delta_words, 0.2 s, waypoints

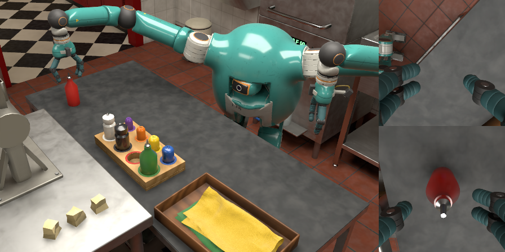R -481 768 1446, 0 100 0, 75 0 66, 68, tips 0 -43 145, 12 42 146, -12 42 146. L 401 718 1042, -1 100 -1, -16 -1 -99, 49, tips 0 34 145, 12 -33 146, -12 -33 146. Base. Camera 902, 0 57 82, 100 0 0

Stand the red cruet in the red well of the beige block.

R right 1 down 20 tipaway 0 close 2t500501500i500500500m500500500 L right 0 open 1t500499500i500501500m500500500 B500500500
